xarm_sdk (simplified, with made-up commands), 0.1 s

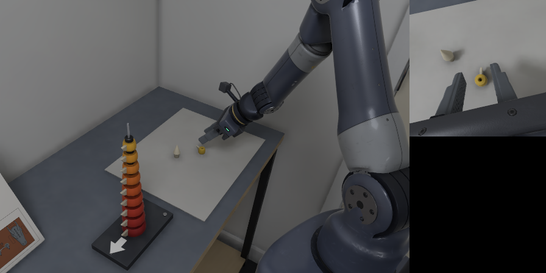R 552 5 65, 54 38 -75, 57 -82 -2, 37. Base. Camera -69 516 661, 62 -51 -60, -58 -81 8
arm.set_servo_cartesian([551.8, 4.8, 65.0, -178.8, -41.3, 33.7])
arm.set_gripper_position(286)
base.move(0.0, 0.0, 0.0)

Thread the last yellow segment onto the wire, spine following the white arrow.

arm.set_servo_cartesian([552.6, 8.0, 55.0, -178.8, -41.2, 32.2])
